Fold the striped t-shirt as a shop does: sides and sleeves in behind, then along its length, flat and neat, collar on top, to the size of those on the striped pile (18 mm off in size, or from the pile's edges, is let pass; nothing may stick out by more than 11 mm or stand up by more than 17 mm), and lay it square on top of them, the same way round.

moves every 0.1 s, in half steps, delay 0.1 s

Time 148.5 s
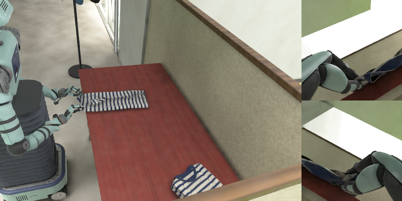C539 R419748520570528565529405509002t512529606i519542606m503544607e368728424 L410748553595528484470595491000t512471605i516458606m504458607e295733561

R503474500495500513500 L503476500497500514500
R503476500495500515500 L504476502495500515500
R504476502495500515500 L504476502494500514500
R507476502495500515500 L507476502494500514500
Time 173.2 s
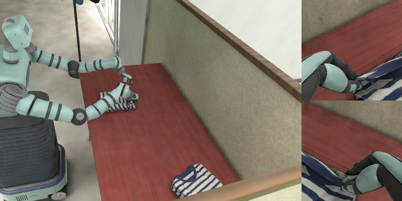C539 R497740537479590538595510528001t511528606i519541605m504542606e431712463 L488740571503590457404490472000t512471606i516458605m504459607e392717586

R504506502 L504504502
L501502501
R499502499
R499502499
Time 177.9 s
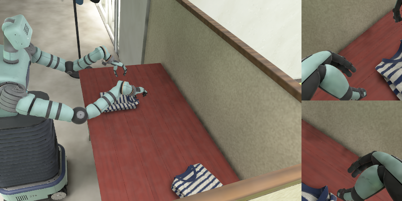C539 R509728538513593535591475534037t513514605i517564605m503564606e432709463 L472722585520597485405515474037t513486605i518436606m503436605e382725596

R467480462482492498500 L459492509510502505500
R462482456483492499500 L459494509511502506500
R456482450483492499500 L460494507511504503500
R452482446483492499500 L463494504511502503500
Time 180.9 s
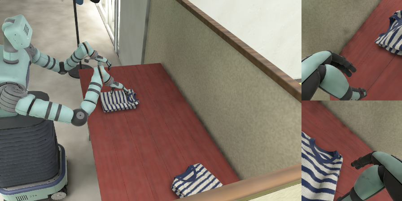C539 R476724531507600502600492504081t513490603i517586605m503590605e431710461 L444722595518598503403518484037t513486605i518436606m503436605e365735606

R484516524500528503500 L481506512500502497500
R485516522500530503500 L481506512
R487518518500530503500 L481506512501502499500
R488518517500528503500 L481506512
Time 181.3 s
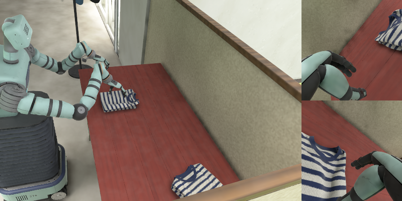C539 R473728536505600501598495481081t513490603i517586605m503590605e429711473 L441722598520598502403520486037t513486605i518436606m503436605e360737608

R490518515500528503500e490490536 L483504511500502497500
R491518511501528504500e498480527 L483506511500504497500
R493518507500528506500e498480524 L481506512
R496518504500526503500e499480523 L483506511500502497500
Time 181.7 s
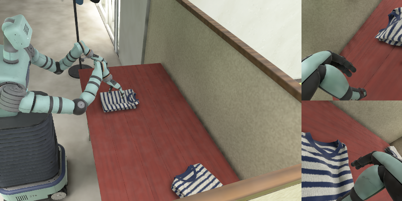C539 R471732540502600500592498460081t513490603i517586605m503590605e426710481 L437724601521598503403522488037t513486605i518436606m503436605e355738610

R496518501500524503500e501480516 L483506511
R497520500501514501500e501486507 L483504511
R499520499e503496497 L483506511501500499500
R499522496500500500500e502502496 L483506511500500497500
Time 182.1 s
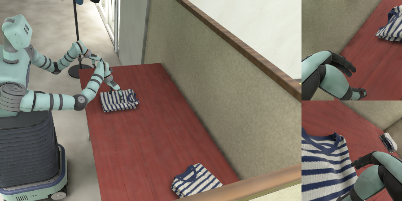C539 R471736541500600500584500445081t513490603i517586605m503590605e426706484 L433725604523597502403523489037t513486605i518436606m503436605e350740611

R497526497 L484506509
R499526499 L485506511
R499526499 L485506511501500499500
R499524499 L487506507
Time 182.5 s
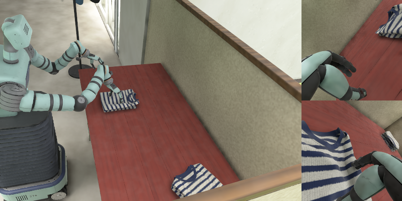C539 R471741541500600500584500445081t513490603i517586605m503590605e426708484 L430726607524597502404524489037t513486605i518436606m503436605e346741612

R499522499 L489504505500500497500
R499518499 L491504505
R496514498 L493504504
R497508497 L494502503
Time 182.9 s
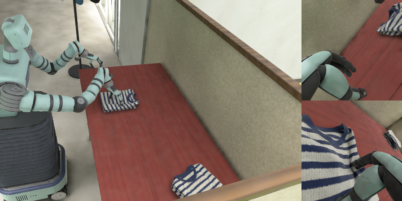C539 R471746541500600500584500445081t513490603i517587605m503590605e425709484 L428727609526597502404526489037t513486605i518436606m503436605e343742612

R499506499i500503499
hold
Ri501503499m500499501
hold
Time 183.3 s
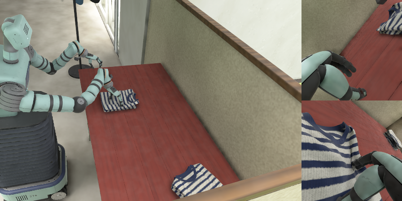C539 R471747541500600500584500445081t513490603i518589604m503590605e425710484 L427727609525597502404526489037t513486605i518436606m503436605e342742612

Rm501499501
hold
hold
Rm500499500
Ri499500500
Ri499499500 L500500497
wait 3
Rt500500499m500499499
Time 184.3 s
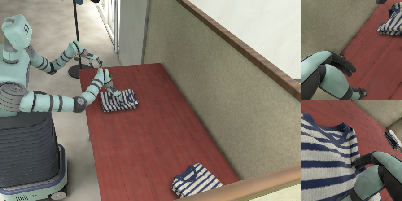C539 R471747541500600500584500445081t513489603i517590604m504590606e425710484 L427727609525597502404526489037t513486605i518436606m503436605e342742612

hold
hold
R500502497
R500502497500496500500t500502501i500499501m500500501
R500502497500490500500t501503501
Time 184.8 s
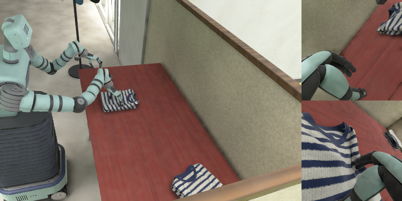C539 R471747541500600500584500445081t513489602i517590604m503589604e425710483 L427727609525597502404526489037t513486605i518436606m503436605e342742612

R503502497501486501500t501504501i501499500
R504502496501484501500t501505501
R503502497501480499500
R503502497501478499500t500503501
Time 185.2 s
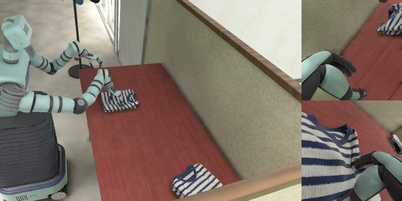C539 R471747540500600500589500454081t514493603i518588604m503589605e426710481 L427727609525597502404526489037t513486605i518436606m503436605e342742612

R503502497500476500500i500498500
R503502497500476500500t499500500i500497501m500501500
R503502497501476501500t499499499i500496501
R503502497501476501500i500495502
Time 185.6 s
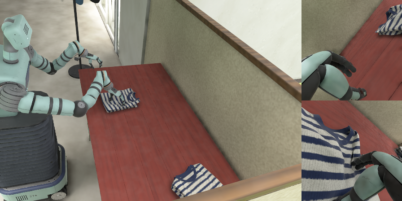C539 R472747540500600500596500471080t514495604i518587604m503589605e428710475 L427727609525597502404526489037t513486605i518436606m503436605e342742612

R503502497500476500500i500495502m501501500
R503502497500476500500t499498501i499494502
R501502499500476500500t499496500
R501502499501476501500t500496500m500501500
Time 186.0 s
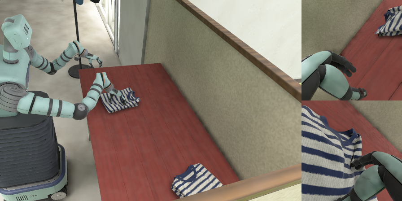C539 R473747540500600500599500489080t513493603i518583606m504589605e430710470 L427727609525597502404526489037t513486605i518436606m503436605e342742612

R500502500501476501500i500498500
R499502499500476500500t500499500i501499500
R499502499500476500500m500501500e506494478
R499502499501476501500i501500500
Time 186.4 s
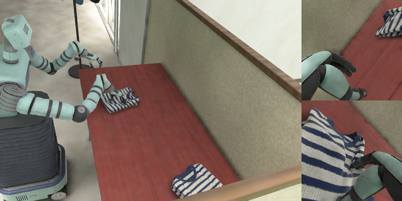C539 R474747540500600500600500507081t513489603i517581606m503589605e431710466 L427727609525597502404526489037t513486605i518436606m503436605e342742612

R497502500501476501500
R496502498500476500500m501501499
R496502498500476500500
R496502498501476501500
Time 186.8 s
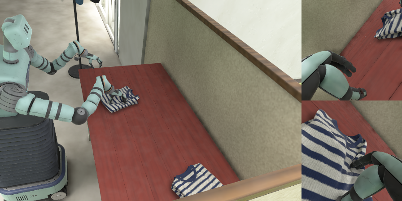C539 R473747540500600500597500526081t513490603i517582606m503590605e432709461 L427727609525597502404526489037t513486605i518436606m503436605e342742612

R494502500501480501500m500501500
R496502498500484500500
R496502498500488500500
R497502500500492500500
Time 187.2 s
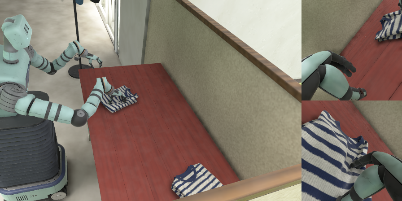C539 R473747540500600500591500540081t513490603i517582606m504591605e432709458 L427727609525597503404526489037t513486605i518436606m503436605e342742612

R497502500500494500500
Rm500499501
Ri500498500
hold
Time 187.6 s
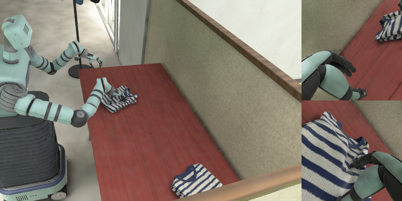C539 R472747540500600500590500545081t513490603i517582606m504590605e432709457 L427727609525597503404526489037t513486605i518436606m503436605e342742612

Rt499499500
hold
Ri500498501
hold
Ri500497501m500499500
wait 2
Rt500501500i500499500m500500499
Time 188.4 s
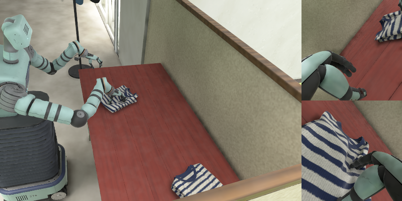C539 R472747540500600500590500544081t512489603i517581606m503590605e432709457 L427727609525597503404526489037t513486605i518436606m503436605e342742612

hold
Ri501500499
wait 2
Ri500499501m500499501
Ri500498501
hold
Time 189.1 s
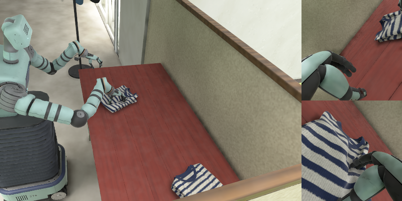C539 R472747540500600500590500544081t513490603i518581606m503590605e432709457 L427727609525597503404526489037t513486605i518436606m503436605e342742612

Ri500497500
hold
Ri499498500
Rm501500500
Ri499498501
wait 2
Ri500498500
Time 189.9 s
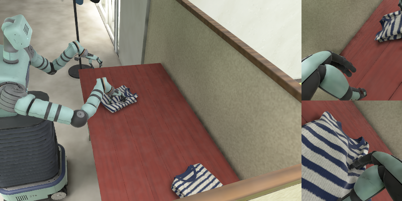C539 R472747540500600500590500545081t513490603i517579606m504590605e432709457 L427727609525597503404526489037t513486605i518436606m503436605e342742612

hold
Ri500499500
hold
hold
hold
Ri500499500m499500500
hold
Ri501500500
hold
hold
Ri500499500
Rm501500500
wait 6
Ri500498500
Rm500499500
hold
Ri499498501
hold
hold
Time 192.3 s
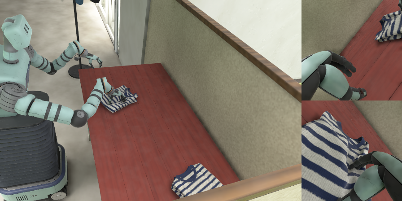C539 R472747540500600500590500545081t513490603i517579606m504589605e432709457 L427727609525597503404526489037t513486605i518436606m503436605e342742612

hold
Rm499500501
Ri500499500
hold
Ri501500500
hold
Ri500501500
Rm501500499
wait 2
R499504499503500497500i500501499
R497506500504500493500i500502499
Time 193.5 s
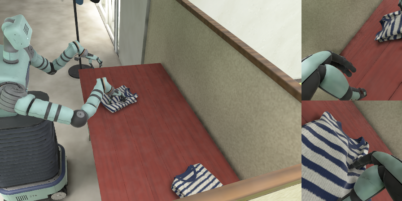C539 R472747540500600500590500545081t513490603i517580606m504590605e432709457 L427727609525597503404526489037t513486605i518436606m503436605e342742612

hold
hold
R499502499500498500500
R500502497500496500500t501500500i501500500
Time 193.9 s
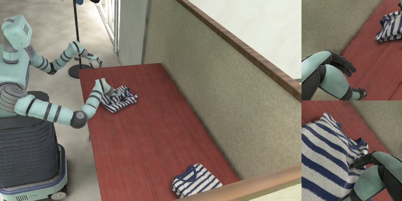C539 R472748540503600502589496545081t512489603i517581606m504590605e432710456 L427727609525597503404526489037t513486605i518436606m503436605e342742612

R500504497500492500500i501499500
R499504496500486500500i500499501m500500501
R499502496500482500500i500498501
R499502499501480499500
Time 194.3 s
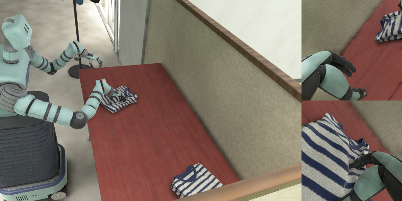C539 R472748540503600502586496550081t514489603i518581606m504590605e432710455 L427727609525597503404526489037t513486605i518436606m503436605e342742612

R499502499501478499500t499501499m500499500
R499502496500476500500t498501499
R500502497501474501500i500499500
R499502499501474501500t499502500
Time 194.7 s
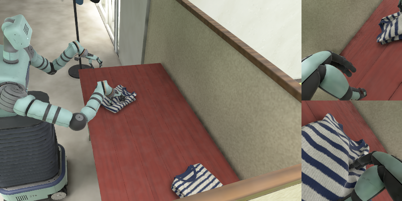C539 R472748539504600503577496564081t514490602i517580606m503589606e432710452 L427727609525597502404526489037t513486605i518436606m503436605e342742612

R499502499500476500500t499504501
R499502499500476500500t499505502i501500500
R499502499500476500500m500501500
R499502499500476500500t499503501
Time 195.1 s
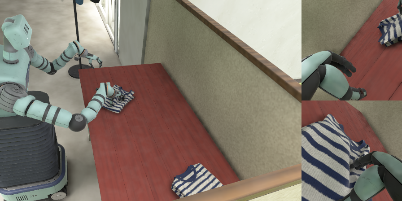C539 R472748539502600504564496577080t513492603i517580606m503589605e432709450 L427727609525597503404526489037t513486605i518436606m503436605e342742612

R500502500500476500500t499501500i499500500
R500504500500476500500i499500500
R499504501500476500500m501500500
R497502500500476500500
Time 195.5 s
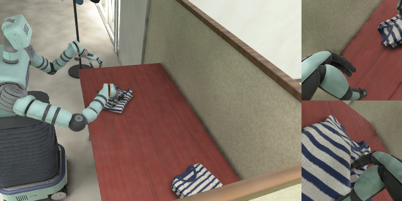C539 R473748539502600504549496587079t513494603i517580606m503590605e433708449 L427727609525597503404526489037t513486605i518436606m503436605e342742612

R497502500501474499500
R499502501501476499500
R497502503500476500500
R497504503500476500500
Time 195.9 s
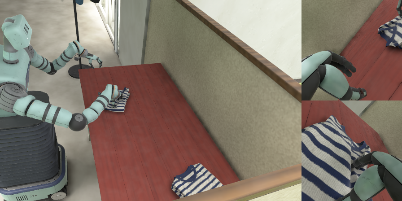C539 R472748539501600505532495595079t513494603i517581606m503590605e433708450 L427727609525597503404526489037t513486605i518436606m503436605e342742612

R499504501501482501500i501500500m501500499
R497502500501486501500
R497502500500490500500
R497504500500494500500
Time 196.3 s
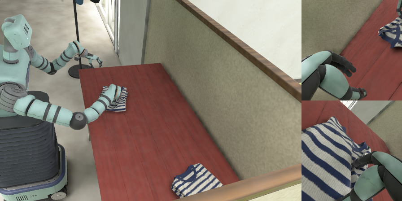C539 R472748540500600505518495598079t513494603i518581606m504590605e433708452 L427727609525597503404526489037t513486605i518436606m503436605e342742612

R497504500500496500500t500500499m500499500
Rm500499501
R499502499t500501500i500499500
hold
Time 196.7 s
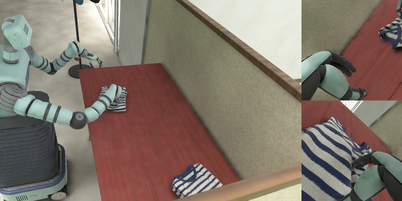C539 R472748540500600505515495599079t513493602i518581606m504590605e433708453 L427727609525597503404526489037t513486605i518436606m503436605e342742612

Rm500499500
hold
Rm499500500
hold
Rt499501500i499499500
hold
hold
hold
Ri500499500m501500500
hold
Ri500498501m501500501
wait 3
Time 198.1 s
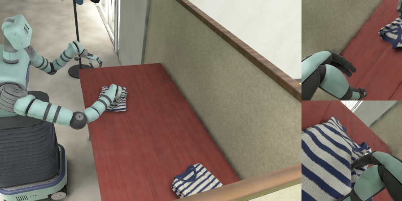C539 R472748540500600505515495599078t513494603i517579607m504590606e433708453 L427727609525597503404526489037t513486605i518436606m503436605e342742612

Ri501499500m500499500
hold
Ri501501499m500499499
hold
Rm500500499
Ri500501500
Ri499500500
hold
Ri499499501m501500501
Ri500498501
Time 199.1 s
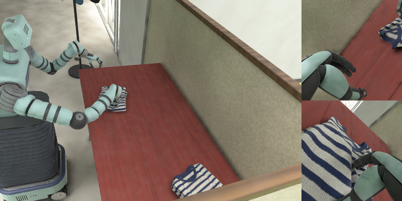C539 R472748540500600505515495599078t513494603i517580606m503590605e433708453 L427727609525597503404526489037t513486605i518436606m503436605e342742612

hold
hold
Ri500499500
Ri500500499
Ri500501500
Ri500501500m500499500
hold
hold
Ri500501500
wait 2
Ri500501499
hold
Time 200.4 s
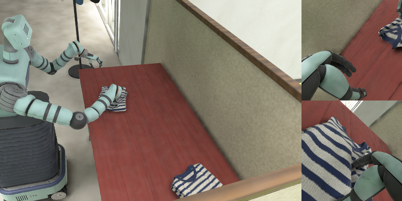C539 R472748540500600505515495599078t513494603i517580606m504589605e433708453 L427727609525597503404526489037t513486605i518436606m503436605e342742612

Ri500502499
Rm499500500
R500500500i500501500
R500496500i500499501
R499486499
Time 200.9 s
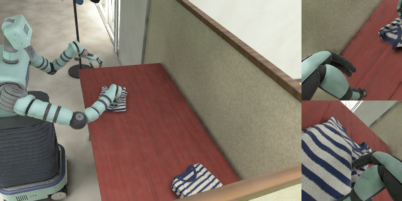C539 R472747540500600505515495599079t513494603i518581605m503590605e433708453 L427727609525597503404526489037t513486605i518436606m503436605e342742612

R499476499i500505499m501500500
R497468500t500498501i500508498
R497466500t500496501
R497470497500504500500t500496500
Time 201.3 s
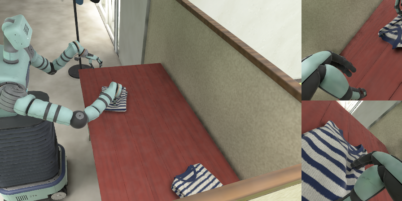C539 R472742540500600505515495599081t513494603i518585605m503590605e434706453 L428727609525597503404526489037t513486605i518436606m503436605e342742612

R499472496501512499500
R499474487501522499500e505478476
R499476476501530499500
R498478463501532499500
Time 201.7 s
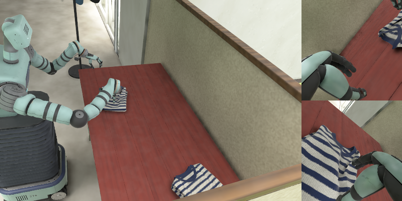C539 R472736539501600505524495597081t513490603i518589604m504590605e435701449 L428727609525597502404526489037t513486605i518436606m503436605e342742612

R497482450503532500500
R498484439503534500500
R498484431501534499500
R500486426500532500500
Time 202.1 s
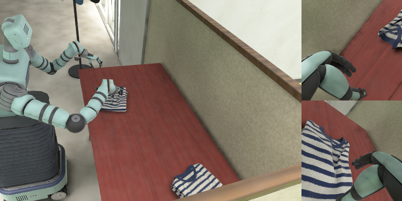C539 R472731528504600506548493587081t513490603i518589604m504590605e434698437 L428727609525597502404526489037t513486605i518436606m503436605e342742612

R498488428500528500500
R498492439500522500500
R499496458500516500500
R499500476500510500500
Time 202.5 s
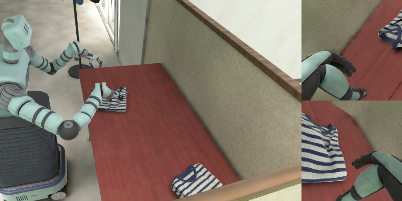C539 R472728513506600506566492575081t513490603i518589604m504590605e430695424 L427727609525597502404526489037t513486605i518436606m503436605e342742612

hold
hold
hold
R497500497 L502500493500502500500t500505500i500495500m500495500
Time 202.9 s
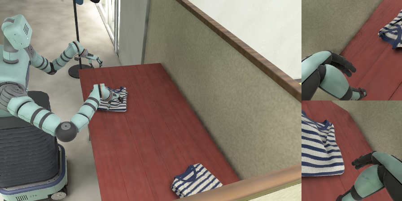C539 R472728510506600506569492572081t513490603i518589604m504590605e429694421 L428727609525597503404526489037t513486605i518436606m503436605e342742612

R497500491501500499500 L509500483500504500500t500511500i500490500m500489500
R496500484501502499500 L519502468501506501500t500515500i500485500m500485500
R492500477501504499500 L528502454503508503500t500517500i500483500m500483500
R491500470503506497500 L539502439501512504500t500514499i500488499m500487500e553496480
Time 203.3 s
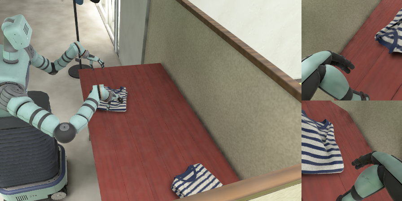C539 R472728508507600506570491571081t513490603i518589604m504590605e428694419 L431727604524597502403525493062t513498605i518423606m503423606e345742611

R490500463503508497500 L548502425501516504500i500493499e563494474
R490498457502508496500 L555502415503518506500e567488470
R489500456502510496500 L558502410501520507500e570484464
R489500456503510497500 L557504411500522506500
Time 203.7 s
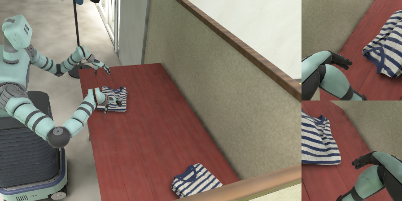C539 R470727499510599508574487567081t513490603i518589604m504590605e424693412 L442727587520598501402520505080t513508604i518412605m503413606e358740606

R489500459503510497500t500499500 L555504415500522506500
R490500460503510497500 L552506418501522507500
R491500462504510496500 L549506424501520507500
R491498464503510494500 L543506432503520506500
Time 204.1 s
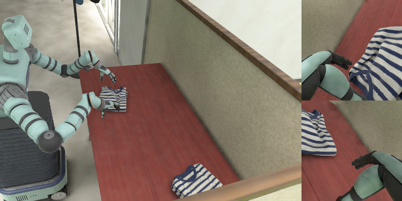C539 R468727490513599510578483560081t513489603i518589604m504590605e418690403 L455728568514599500403514521080t513509604i518412605m503413605e372735598

R493498469502510496500 L540508438501522504500
R492500471503510497500 L537510443500522506500
R494502473503510497500 L533510450501522507500
R494500476502508496500 L527508458501520507500
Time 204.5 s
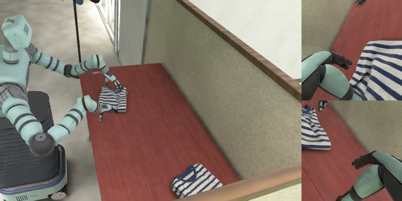C539 R467727483517598511582480553081t513489603i518589604m504590605e413688397 L464730554508600499408508537080t513509604i518412605m503413605e382729590

R495500480503508494500 L522510465500520506500
R495502483504510496500 L516510474500520506500
R496500484503510497500 L512510481500520506500
R499500487502508496500 L506514489501518504500
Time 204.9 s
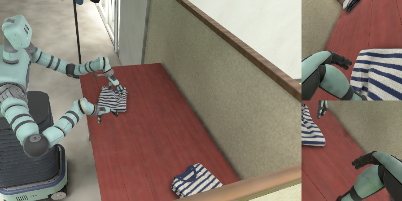C539 R466727478521597512585476547081t513489603i518589604m504590605e409686394 L468732547503600500414502551080t513509604i518412605m503413605e388723585

R499502490500506497500 L502516496503512503500
R500502492 L500518500501506501500
R502500493 L499524501
R500500494 L499530501
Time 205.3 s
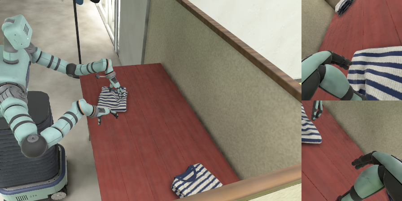C539 R467727476523597512586474544081t513489603i518589604m504590605e407685393 L469736546500600501419500558080t513509604i518412605m503413605e390722584

R500500494 L499534501e490518490
R499500496 L497534500
R497502497 L497532500
R499502499 L499526501
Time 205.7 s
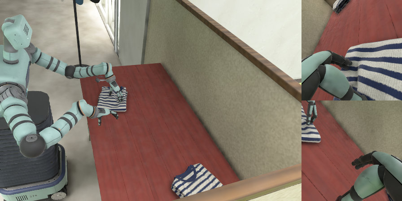C539 R467727475523597512586474544081t513489603i518589604m504590605e407684392 L469743546500600501419500558080t513509604i518412605m503413605e388726583

L497520500e497502508
L497514500
L497508503
R497500500 L499506501
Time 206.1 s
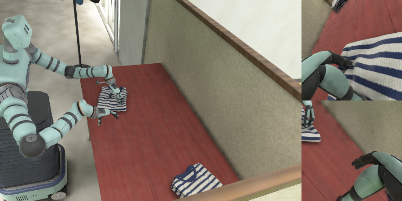C539 R467727475523597512586474544081t513489603i518589604m504590605e406684392 L469747546500600501419500558080t513509604i518412605m503412605e387727584

Lt500499500
hold
hold
L496504501499498501500
L496504501499496501500
